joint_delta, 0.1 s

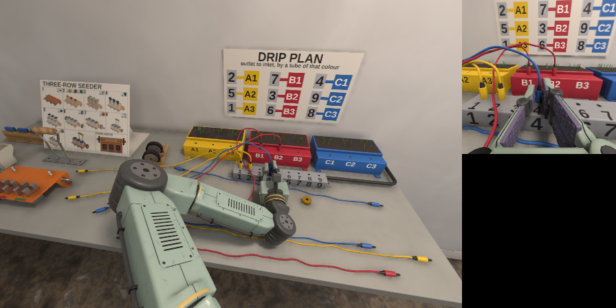R joints -48 95 122 129 16 -89 62, 802 -42 60, 100 9 -2, 9 -100 1, 13. Torso joints 609. Base. Head 9 38. Camera 243 13 551, 78 12 -62, 16 -99 0

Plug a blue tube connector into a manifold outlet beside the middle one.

R501500500498505498500510 B500500500
